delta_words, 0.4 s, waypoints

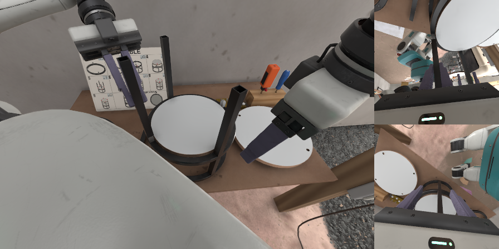R 157 239 153, -8 99 13, -84 1 -54, 90. L -119 218 261, 38 71 -60, 84 0 54, 19. Base. Head 40 50. Camera 1160, 0 77 64, 100 0 0

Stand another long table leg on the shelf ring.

L down 24 away 1 close 19
